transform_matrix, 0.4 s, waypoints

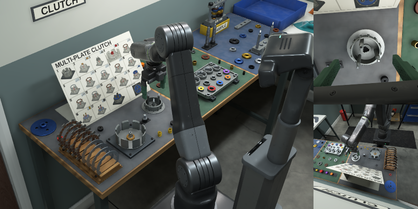R 530 -280 953, 0 0 -100, -1 -100 0, 104. Base. Camera -395 713 1945, 53 -58 -62, -73 -69 2
matrix: 1.000 -0.007 -0.003 0.530 -0.007 -1.000 -0.002 -0.280 -0.002 0.002 -1.000 0.953; gripper: 0.104
base: 0.000 0.000 0.000

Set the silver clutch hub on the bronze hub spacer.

matrix: 1.000 -0.007 -0.003 0.530 -0.007 -1.000 -0.002 -0.280 -0.003 0.002 -1.000 0.888
